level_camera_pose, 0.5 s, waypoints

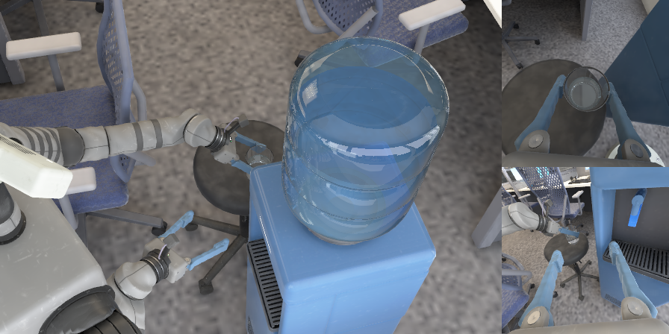R -83 1423 761, 61 35 71, 76 0 -65, 98. L 54 1565 1058, 72 69 5, 8 -1 -100, 80. Camera 2227, 1 83 55, 100 -2 0
R479856440561535571576500435098 L514891515572569505508499400080

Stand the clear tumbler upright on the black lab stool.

L515898525571569514519501402070
